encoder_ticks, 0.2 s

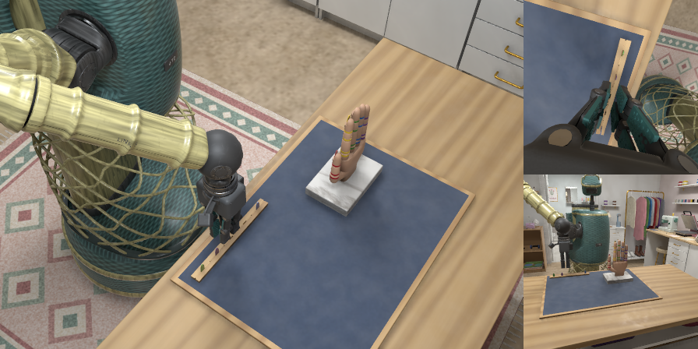R joints 167 46 6 128 -58 -56 -41, 544 -372 88, 1 1 -100, -98 22 -1, 13. Torso joints 466. Camera 911 -982 1168, -26 56 -79, 90 43 1
3946,2566,2111,3503,1386,1406,1577,13,466

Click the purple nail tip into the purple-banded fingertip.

3938,2575,2107,3511,1365,1414,1555,13,467
